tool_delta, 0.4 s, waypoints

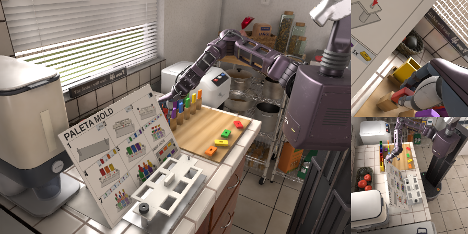R -23 533 981, 0 100 0, -85 0 52, 9, tips 12 27 106, 21 48 107, 5 50 106, -8 34 56, -18 33 50. Base. Camera 643, 2 48 88, 100 -3 0

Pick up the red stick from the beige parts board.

R502495436500500501491t502520492i498490495m499492496r500500497l500500498 B500500500
